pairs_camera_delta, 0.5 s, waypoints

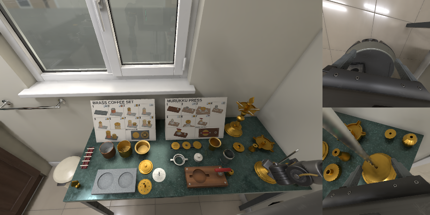R 631 343 743, 50 25 83, 64 53 -55, 83. L -297 924 626, 0 64 77, 0 -77 64, 110. Base. Camera 1624, 0 -72 -69

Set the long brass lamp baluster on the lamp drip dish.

R: position x=-21 y=+5 z=-18 rotation rx=-0.1 ry=-0.2 rz=+0.2 grip=+9 | L: position x=+0 y=+0 z=+0 | base forward=+0 left=+0 turn_left=+0.0
